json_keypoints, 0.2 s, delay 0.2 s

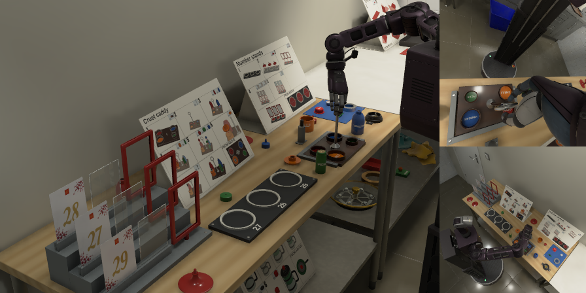R 516 -110 185, 34 -15 -93, -85 38 -37, 39, tips 13 22 104, 18 57 105, 3 89 105, -11 90 102, -24 87 86. Base. Camera -824 1287 926, 75 -51 -43, -57 -82 -2
{"arm": {"points": [475.8, -92.1, 296.3, 541.3, -121.1, 195.6, 491.5, -98.7, 173.9], "thumb": [13.0, 21.8, 104.3], "index": [17.7, 56.7, 105.0], "middle": [3.3, 89.4, 105.1], "ring": [-10.8, 90.3, 102.5], "little": [-23.6, 86.9, 86.3]}, "base": [0.0, 0.0, 0.000]}

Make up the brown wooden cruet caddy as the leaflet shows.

{"arm": {"points": [495.9, -71.6, 287.5, 531.7, -134.3, 187.3, 504.8, -86.9, 165.2], "thumb": [13.2, 22.0, 104.3], "index": [17.7, 56.8, 105.0], "middle": [3.3, 89.6, 105.1], "ring": [-10.8, 90.5, 102.4], "little": [-23.9, 87.9, 85.4]}, "base": [0.0, -0.1, 0.000]}
